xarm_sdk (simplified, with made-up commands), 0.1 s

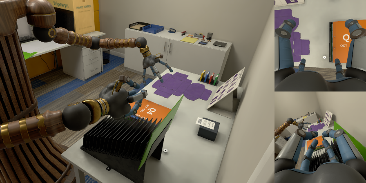R 784 -39 487, 33 93 -16, 37 -28 -89, 28, tips 0 -24 179, 24 0 179, 0 24 179, -24 0 179. L 720 608 238, 54 0 -84, 44 -86 28, 195, tips 0 110 179, 110 0 179, 0 -110 179, -110 0 179. Base. Camera 988 -654 896, -27 81 -53, 93 35 6
right.set_servo_cartesian([783.5, -38.7, 487.2, -99.9, -25.6, -15.2])
right.set_gripper_position(122)
right.move_thumb(0.0, -23.5, 178.5)
right.move_index(24.1, -0.4, 178.6)
right.move_middle(0.4, 24.2, 179.0)
right.move_ring(-23.9, -0.5, 178.7)
left.set_servo_cartesian([720.3, 608.2, 238.4, 161.7, -27.3, 35.7])
left.set_gripper_position(850)
left.move_thumb(0.0, 109.9, 178.5)
left.move_index(109.8, 0.0, 178.8)
left.move_middle(0.0, -109.8, 178.8)
left.move_ring(-109.8, 0.0, 178.8)
base.move(0.0, 0.0, 0.0)

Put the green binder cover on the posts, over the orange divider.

right.set_servo_cartesian([811.2, -83.4, 494.4, -105.2, -30.8, -7.8])
right.move_thumb(0.0, -24.2, 178.7)
right.move_index(24.0, -0.5, 178.5)
right.move_middle(-0.3, 24.8, 179.0)
right.move_ring(-23.6, -0.5, 178.6)
left.set_servo_cartesian([720.5, 608.2, 238.3, 161.8, -27.3, 35.6])
left.move_thumb(0.0, 109.8, 178.8)
left.move_index(109.9, 0.0, 178.8)
left.move_middle(0.0, -109.9, 178.8)
left.move_ring(-109.9, 0.0, 178.8)
base.move(0.0, -0.1, 0.0)
